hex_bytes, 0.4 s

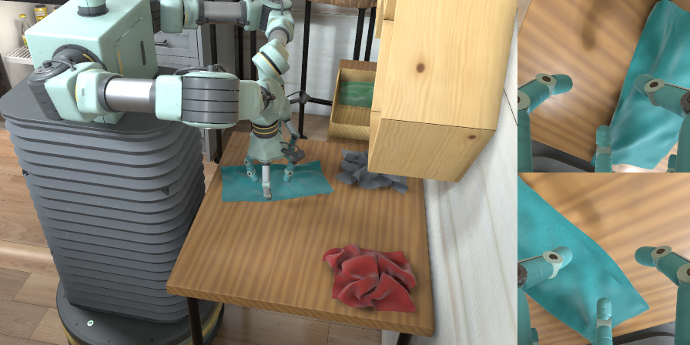R 29 791 969, 8 100 -1, -92 7 -40, 73, tips 0 -45 147, 38 22 147, -38 22 147. L 50 790 1137, 8 100 -1, 80 -7 -60, 73, tips 0 44 146, 38 -22 146, -38 -22 147. Base. Camera 846, 0 62 79, 100 0 0

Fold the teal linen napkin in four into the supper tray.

83276D88C76F79062B79D80080080080080080080080080070E7F48828B47AC62278A80080C800800800800800800800800800800
